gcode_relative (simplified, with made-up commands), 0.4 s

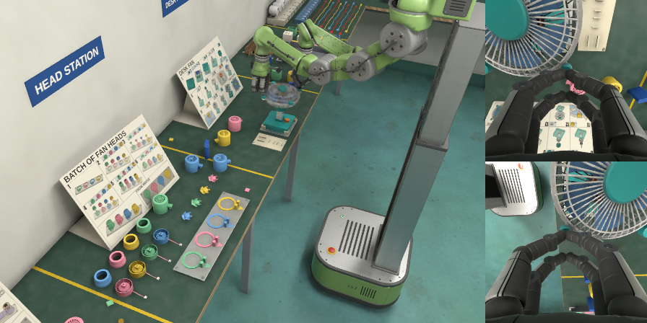R 463 -141 201, 0 0 -100, 100 -1 0, 0, tips 19 -6 146, 18 7 146, -18 6 146, -18 -7 146. L 610 1 201, 0 0 -100, 0 100 0, 0, tips 18 5 146, 18 -8 146, -18 -6 146, -18 7 146. Base. Camera 70 1599 1197, 27 -72 -64, -93 -38 3

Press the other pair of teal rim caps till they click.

T1 G91 G1 X-0.2 Y-0.1 Z-3.7
T1 M100 (thumb) 0.0 7.4 -2.9
T1 M100 (index) 0.0 -11.2 -6.0
T1 M100 (middle) 0.0 -10.7 -5.5
T1 M100 (ring) 0.0 10.7 -5.5
T2 G91 G1 X-0.3 Y0.3 Z-2.4
T2 M100 (thumb) 0.0 -12.6 -5.8
T2 M100 (index) 0.0 16.9 -8.8
T2 M100 (middle) 0.0 16.5 -9.2
T2 M100 (ring) 0.0 -17.7 -9.5
